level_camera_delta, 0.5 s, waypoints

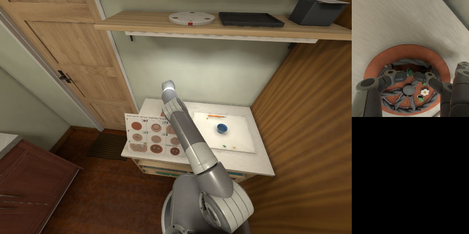R -41 818 745, 5 100 2, 89 -6 45, 13, tips 0 -20 158, 30 118 162, 0 17 160, -30 124 157. Base. Camera 1702, 0 77 63, 100 0 0

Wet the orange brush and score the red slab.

R510482505500499501524t500485502i500506495m500516502r500501499
